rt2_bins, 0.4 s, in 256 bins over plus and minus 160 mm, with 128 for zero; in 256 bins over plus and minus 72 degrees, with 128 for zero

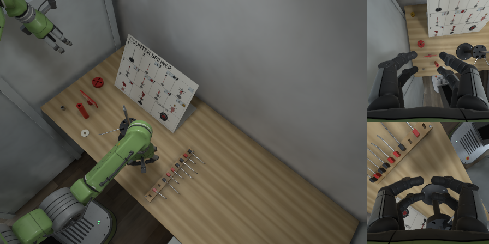R 488 -273 971, -3 1 -100, -70 71 2, 12, tips 18 -14 131, 18 14 131, -18 14 131, -18 -14 131. L 624 177 1236, 33 -9 -94, -26 -97 0, 44, tips 18 30 147, 18 -30 146, -18 -30 146, -18 30 146. Base. Camera 299 -499 1938, 40 17 -90, 54 -84 8

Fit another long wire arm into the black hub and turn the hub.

0 125 66 91 127 124 160 231 128 128 128 128 128 128 128 128 128 128 128 128 128 128 128 128 128 128 165 128 128 128 128 128 128 128 128 128 128 128 128 128 128 128
